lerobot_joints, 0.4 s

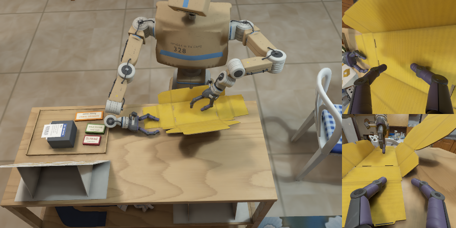R joints 80 15 -108 13 -17 96 143, 536 -155 855, -12 96 -24, 99 12 0, 55, tips 0 -36 146, 0 36 146. L joints 101 32 -89 109 -57 4 95, 423 54 876, 15 -56 -82, -20 79 -58, 53, tips 0 34 145, 0 -36 147. Torso joints 369. Base. Camera 1399 56 2163, -58 -9 -81, -10 99 -4
{"right_j1.pos": 80.3, "right_j2.pos": 15.5, "right_j3.pos": -107.6, "right_j4.pos": 12.8, "right_j5.pos": -17.2, "right_j6.pos": 95.6, "right_j7.pos": 143.0, "right_grip.pos": 44, "right_thumb_x.pos": 0.0, "right_thumb_y.pos": -36.2, "right_thumb_z.pos": 146.3, "right_index_x.pos": 0.0, "right_index_y.pos": 35.8, "right_index_z.pos": 146.5, "left_j1.pos": 101.0, "left_j2.pos": 32.0, "left_j3.pos": -88.7, "left_j4.pos": 108.9, "left_j5.pos": -57.3, "left_j6.pos": 4.5, "left_j7.pos": 94.9, "left_grip.pos": 42, "left_thumb_x.pos": 0.0, "left_thumb_y.pos": 34.0, "left_thumb_z.pos": 145.2, "left_index_x.pos": 0.0, "left_index_y.pos": -35.7, "left_index_z.pos": 147.1, "t1.pos": 368.6, "forward.pos": 0.0, "left.pos": 0.0, "turn_left.pos": 0.0}

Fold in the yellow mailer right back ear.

{"right_j1.pos": 82.4, "right_j2.pos": 22.0, "right_j3.pos": -87.7, "right_j4.pos": 32.7, "right_j5.pos": -54.5, "right_j6.pos": 66.7, "right_j7.pos": 116.3, "right_grip.pos": 44, "right_thumb_x.pos": 0.0, "right_thumb_y.pos": -36.3, "right_thumb_z.pos": 146.3, "right_index_x.pos": 0.0, "right_index_y.pos": 36.2, "right_index_z.pos": 146.4, "left_j1.pos": 100.2, "left_j2.pos": 32.3, "left_j3.pos": -89.2, "left_j4.pos": 109.1, "left_j5.pos": -57.1, "left_j6.pos": 4.1, "left_j7.pos": 94.5, "left_grip.pos": 59, "left_thumb_x.pos": 0.0, "left_thumb_y.pos": 55.1, "left_thumb_z.pos": 146.2, "left_index_x.pos": 0.0, "left_index_y.pos": -36.4, "left_index_z.pos": 147.2, "t1.pos": 368.9, "forward.pos": 0.0, "left.pos": 0.0, "turn_left.pos": 0.0}
